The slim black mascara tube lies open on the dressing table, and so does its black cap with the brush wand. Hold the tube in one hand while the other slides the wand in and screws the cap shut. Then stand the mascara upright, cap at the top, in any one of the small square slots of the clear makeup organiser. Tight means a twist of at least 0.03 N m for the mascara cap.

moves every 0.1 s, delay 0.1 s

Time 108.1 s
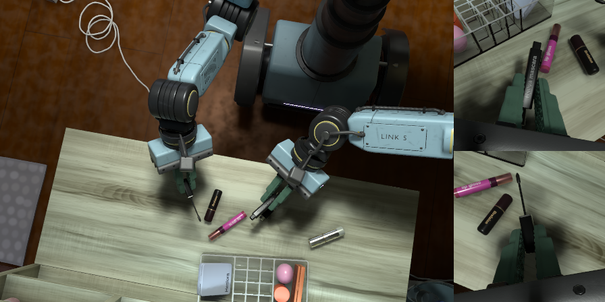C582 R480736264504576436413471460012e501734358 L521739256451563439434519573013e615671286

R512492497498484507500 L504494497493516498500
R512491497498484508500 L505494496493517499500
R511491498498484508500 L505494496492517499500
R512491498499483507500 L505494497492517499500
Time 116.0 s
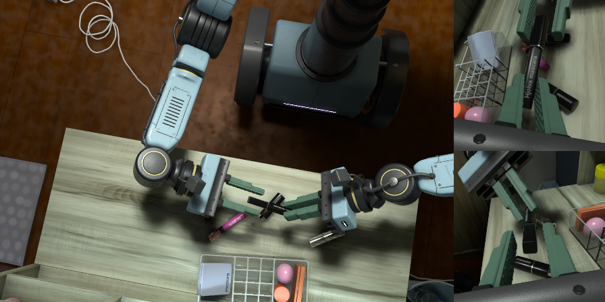C582 R516728257593522471477472407030e488723344 L529731252416550478511556582013e637665283

R500500500448488516500
R500500500447488517500
R500500500447488517500
R500500500448488516500
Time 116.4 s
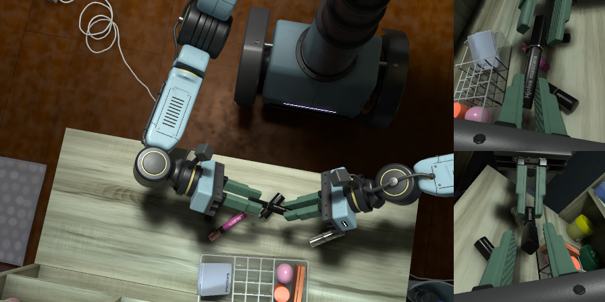C582 R516728257593522471506413452030e488723344 L529731252416550478511556582013e637665283

R500500500448488516500
R500500500448488516500
R500500500448488517500
R500500500447488517500
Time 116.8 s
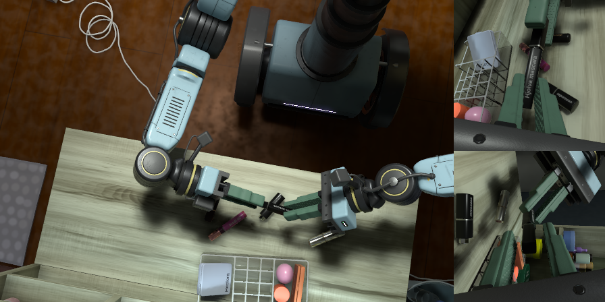C582 R516728257593522471530409528030e488723343 L529731252416550478511556582013e637665283

R500500500447488516500
R500500500448488516500
R500500500448488517500
R500500500447488517500
